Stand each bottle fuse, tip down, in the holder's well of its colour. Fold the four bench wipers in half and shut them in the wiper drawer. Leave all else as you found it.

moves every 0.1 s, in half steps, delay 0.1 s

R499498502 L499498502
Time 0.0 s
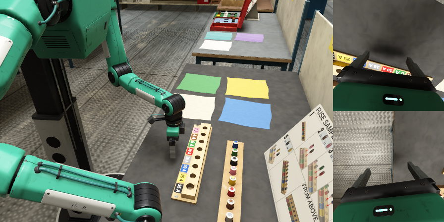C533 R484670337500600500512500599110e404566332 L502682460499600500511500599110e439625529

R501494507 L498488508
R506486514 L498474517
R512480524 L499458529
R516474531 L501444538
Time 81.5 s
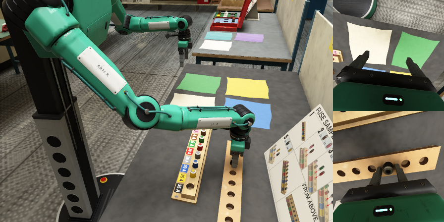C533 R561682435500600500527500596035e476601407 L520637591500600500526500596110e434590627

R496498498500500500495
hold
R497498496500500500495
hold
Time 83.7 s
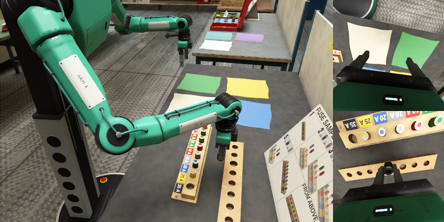C533 R542664422501600500527500596025e455606381 L520637591500600500526500596110e434590627

R432500458
R432500456
R432500456e444490451
R432500456e444488451
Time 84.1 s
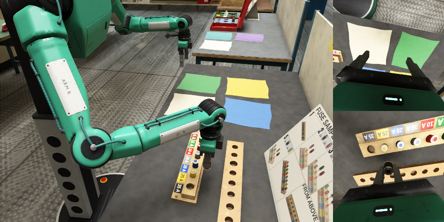C533 R528664413501600500527500596025e442605370 L520637591500600500526500596110e434590627

R436502458e446488457
R450514470
R471526483
R488532492
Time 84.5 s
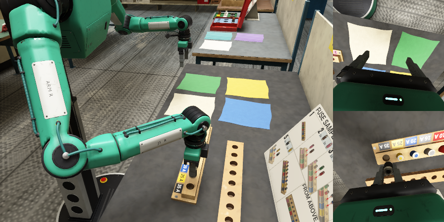C533 R516666406501600500527500596025e432604364 L520637591500600500526500596110e434590627

R495530497
R497518501
hold
hold
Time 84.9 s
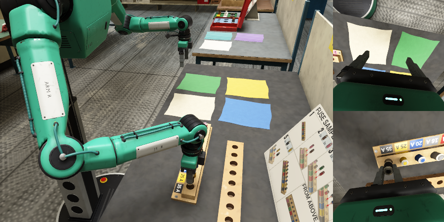C533 R515671405500600500527500596025e432605365 L520637591500600500526500596110e434590627

hold
R499500497
R501502498
R501506498
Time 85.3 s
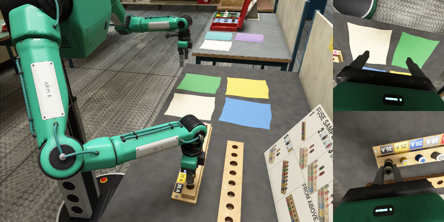C533 R515672405500600500527500596025e432605365 L520637591500600500526500596110e434590627

R500508500
R498508499
R498508499
R498510499
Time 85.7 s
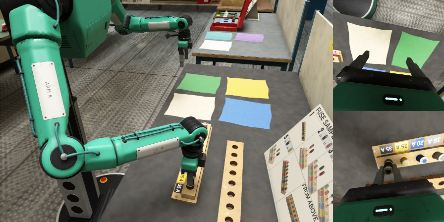C533 R516674405500600500527500596025e432605365 L520637591500600500526500596110e434590627

R498510499
R498510499
R498510499
R498510499
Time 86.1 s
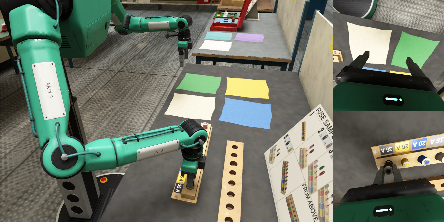C533 R516676405500600500527500596025e432606366 L520637591500600500526500596110e434590627

R498510499
R498510499
R498510499
R498510499
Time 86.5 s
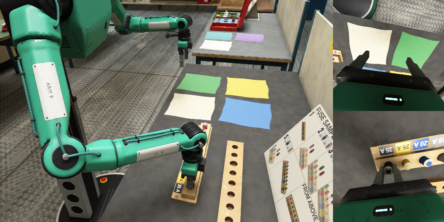C533 R516679405500600500527500596025e432607367 L520637591500600500526500596110e434590627

R498508499
R498506499
R498504499
R498498499
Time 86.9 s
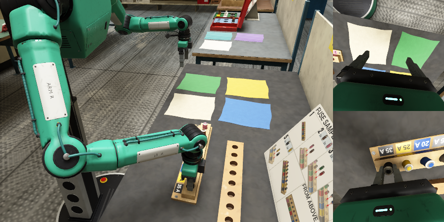C533 R516680405500600500527500596025e432607367 L520637591500600500526500596110e434590627

hold
hold
hold
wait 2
R498498499500500500517
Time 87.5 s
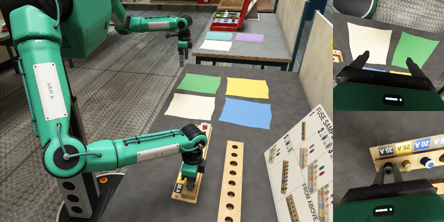C533 R516680405500600500527500596025e432607367 L520637591500600500526500596110e434590627

hold
hold
hold
hold
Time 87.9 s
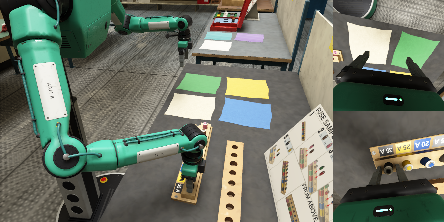C533 R516680405500600500527500596042e432607367 L520637591500600500526500596110e434590627

hold
R498484499
R498466499
R498450499499502502500
R497444501499500502500
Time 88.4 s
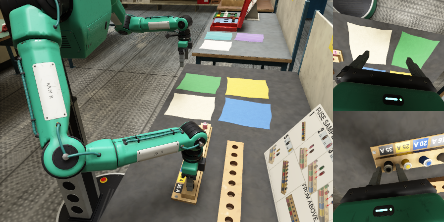C533 R516675405500600500527500596042e432606366 L520637591500600500526500596110e434590627

R494448508497492501500
R488458514497484501500
R485472521496478500500
R484484528494472499500
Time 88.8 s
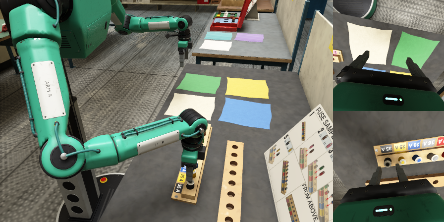C533 R514665407500600498519502598042e433604363 L520637591500600500526500596110e434590627

R482490531494468499500
R482490531494468499500
R480490530494470499500
R479490532494470499500
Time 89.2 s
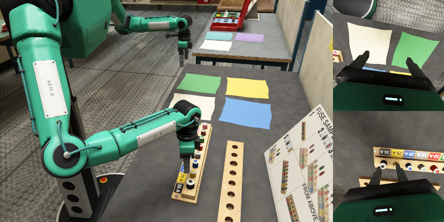C533 R511663414501600493497507600042e434603364 L520637591500600500526500596110e434590627

R479490532494470499500
R482490531494470499500
R483490529494468499500
R483490529494468499500
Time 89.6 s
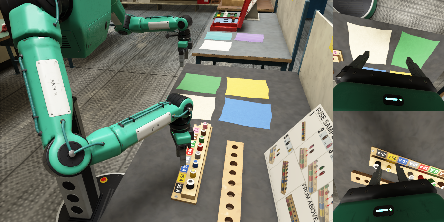C533 R507661421504599489474512596042e436603364 L520637591500600500526500596110e434590627

R484492528493472501500
R485492524496476500500
R488494519496482500500
R489494512498488499500
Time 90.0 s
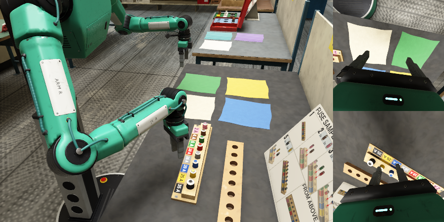C533 R504660427507599486456516588042e438603365 L520637591500600500526500596110e434590627

R495496506498494499500
hold
R498500499
hold
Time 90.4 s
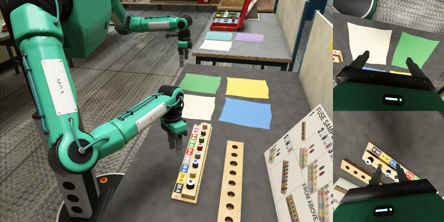C533 R503659428508598484452518586042e439603365 L520637591500600500526500596110e434590627

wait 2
B497500499
B489501496
B476502492
B464503488
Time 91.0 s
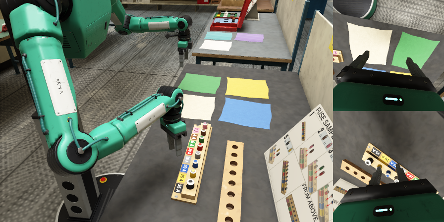C533 R501660428507599484453517587042e432603366 L519637591500600500527500596110e430590628

B453504485
B445505482
B439506480
B436506479
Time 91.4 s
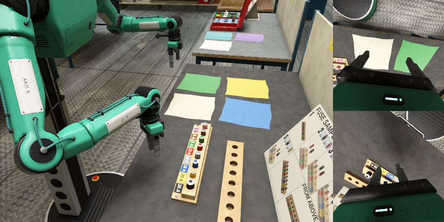C533 R476659427507598484457518589042e404603369 L501637589501600500532500595110e415590631

B435506479
B438506480
B443506481
B449505483
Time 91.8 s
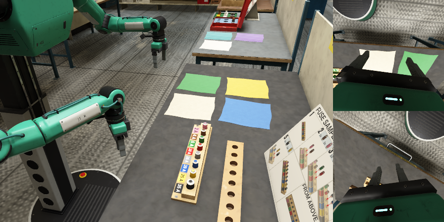C533 R445659429506598484463518591042e371603375 L481637589501600500537500593110e398590635

B458504486
B469502490
B482501494
hold
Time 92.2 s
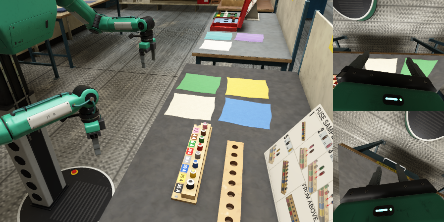C533 R427659431506598483466518592042e353603379 L468637590501600499541500591110e389590638

hold
hold
hold
hold
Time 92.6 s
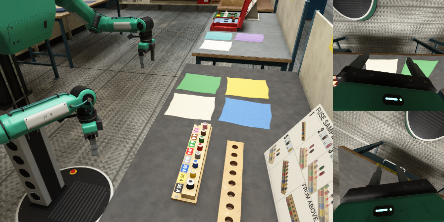C533 R428660430505598483466517593042e353603379 L469637589500600500541500591110e389590638

hold
hold
hold
R502508501497494496500
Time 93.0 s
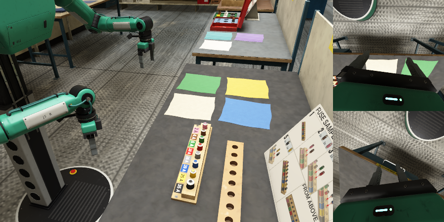C533 R426659431505598483466518593042e353603379 L468637589500600500541500591110e389590638

R501516503495490493500
R500522504491484491500
R502528505490480488497
R505532507488478487500
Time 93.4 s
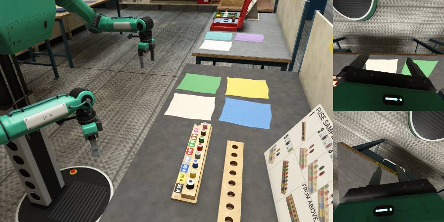C533 R427663432512597479459524588042e353604379 L468637589500600500541500591110e389590638

R508536506487476486500
R507536508488476485500
R505536507488476485500
R504536509488474485500
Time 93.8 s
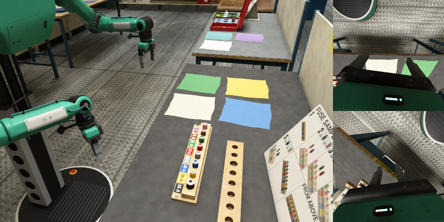C533 R429671433526593474448536577039e352605381 L468637589500600500541500591110e389590638

R506536510488474485497
R506534510488476485500
R507534508487476486500
R505536507487476486500
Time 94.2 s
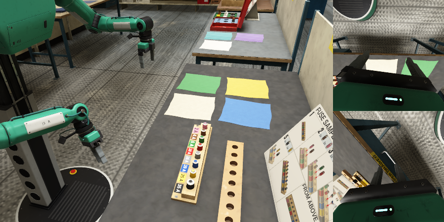C533 R431679435541587471439549562036e351607383 L468637589500600500541500591110e389590638

R504536509488476485500
R505534512488476485500
R506534510488476485497
R506534510488474485500e507504508
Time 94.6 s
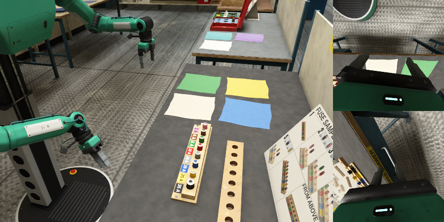C533 R433687438555579472435561545033e350608385 L468637589500600500541500591110e389590638

R506534510488474485500
R509534509488476485500
R509534509487478486500
R512534506490480488500
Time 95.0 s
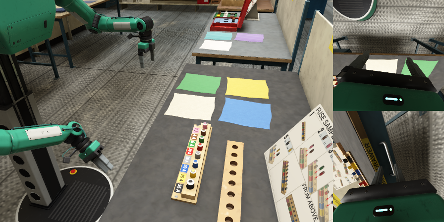C533 R435695440568569476436572527033e352610388 L468637589500600500541500591110e389590638

R520534501493484492500
R527534496496492495500
R535536493
R539536489
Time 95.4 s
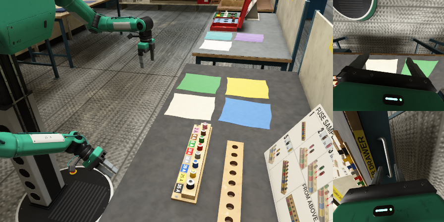C533 R440703440574564479438576517033e355612393 L468637589500600500541500591110e389590638

R540534487
R536532487
R529526488e529504522
R522520491
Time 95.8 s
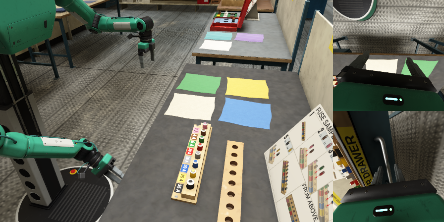C533 R448710438574564479438576517033e360614398 L468637589500600500541500591110e389590638

R517514493
R506508496
hold
hold
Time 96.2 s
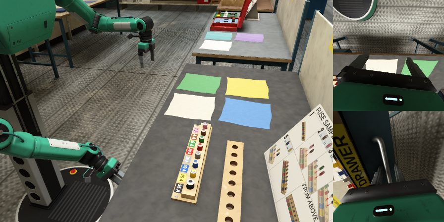C533 R452713437573565479438576517033e363614400 L468637589500600500541500591110e389590638

hold
hold
R498498499500500500467
hold
hold
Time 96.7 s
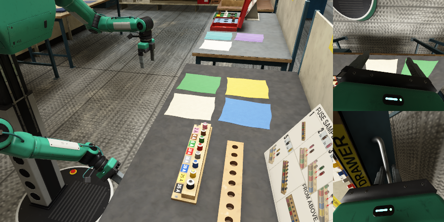C533 R452712436574564479438577517011e363614400 L468637589500600500541500591110e389590638

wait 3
R495502502
R492502503
R487502503
R482502504
R477502506
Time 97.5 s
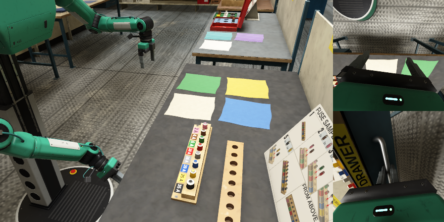C533 R452712436574564479438577517012e362614400 L469637589500600500541500591110e389590638

R469502509
R461502511
R458502512
R455502513
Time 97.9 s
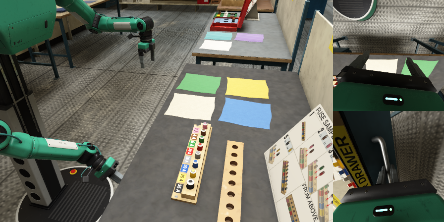C533 R448712438574564479438577517012e360615399 L468637589500600500541500591110e389590638

R452502514
R445502515
R440502516
R437502517
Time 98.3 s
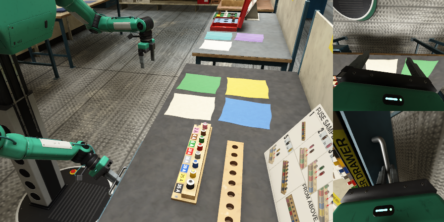C533 R441713440574564479438577517012e355615398 L469637589500600500541500591110e389590638

R437502517502500501500
R437502517
R437502517
R437502517
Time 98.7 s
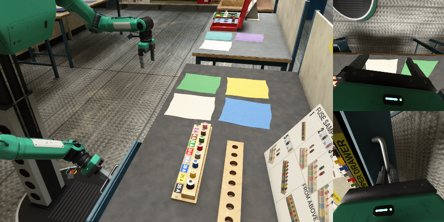C533 R431713442574564479438577517012e349616397 L468637589500600500541500591110e389590638

R437502517
R435502516
R435502516
R435502516
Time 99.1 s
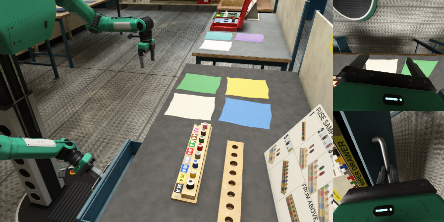C533 R421713445574564479439577517012e343617397 L468637589500600500541500591110e389590638

R437502517
R438502515
R438502515
R444502514
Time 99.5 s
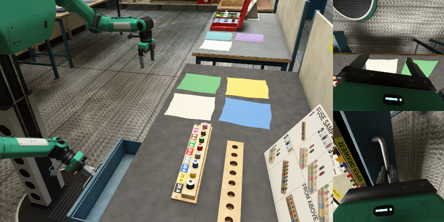C533 R412713448574564479439577517012e338617397 L468637589500600500541500591110e389590638

R449502512
R457502509
R462502508
R470502507
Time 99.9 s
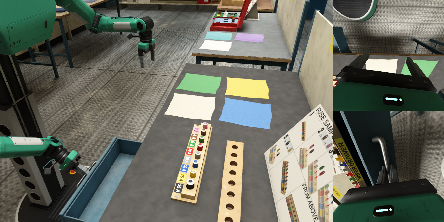C533 R406713449574564479439577517012e335617397 L468637589500600500541500591110e389590638

hold
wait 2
R480502503
R475502505
R470502507
